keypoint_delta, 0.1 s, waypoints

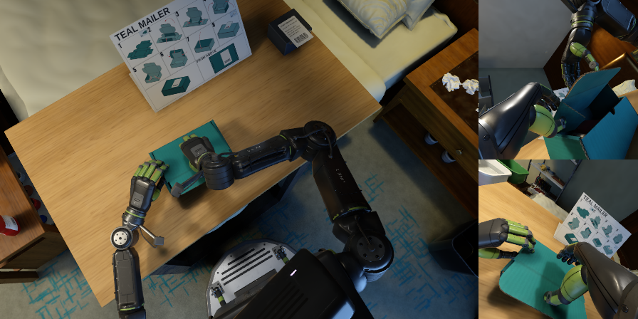R -128 962 302, -9 100 3, -52 -7 85, 75, tips 15 2 124, 21 92 126, 4 92 125, -12 93 122, -28 94 108. L -220 1015 287, 43 44 79, -7 89 -46, 19, tips 16 -33 123, 21 -65 125, 4 -68 124, -13 -70 122, -27 -72 109. Base. Camera 1125, 0 95 30, 100 -1 0

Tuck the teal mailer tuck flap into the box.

R501500500501501497496499505t499498500i500500500m500499500r500500499l500500500 L476493485498523487501478511t500520501i500480501m500483501r500487500l500484500 B500500500
